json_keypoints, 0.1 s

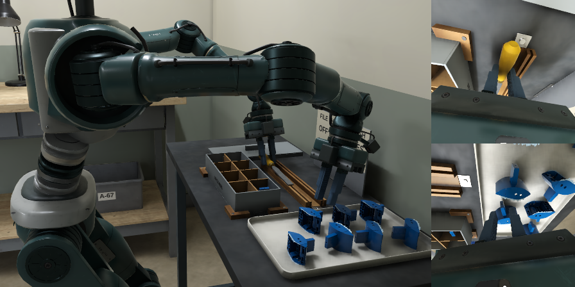R 506 -229 71, -28 -10 -95, 31 -95 1, 24. L 519 118 33, 5 -37 -93, 100 -2 6, 18. Base. Camera 42 -955 451, 27 92 -30, 96 -28 1
{"right": {"points": [539.5, -217.1, 185.3, 498.8, -208.0, 70.6, 512.6, -249.8, 70.8]}, "left": {"points": [513.2, 162.7, 144.5, 538.0, 117.2, 34.5, 499.7, 118.1, 32.3]}, "base": [0.0, 0.0, 0.000]}

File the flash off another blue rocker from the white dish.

{"right": {"points": [537.5, -217.1, 176.9, 496.6, -210.8, 62.6, 509.2, -247.8, 62.8]}, "left": {"points": [513.4, 162.1, 140.3, 528.8, 117.4, 29.5, 508.8, 117.8, 28.3]}, "base": [0.1, 0.0, 0.000]}
